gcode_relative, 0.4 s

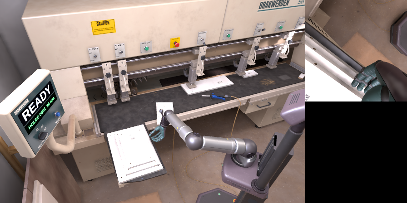R 696 36 104, 59 66 -47, -32 -35 -88, 32, tips 15 23 125, 21 70 126, 5 70 125, -13 71 122, -27 73 110. Base. Camera 213 967 1327, 35 -68 -64, -89 -46 0

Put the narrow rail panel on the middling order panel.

G91 G1 X-13.6 Y-14.9 Z15.1 A3.0 B-2.5 C-0.1 S31.9
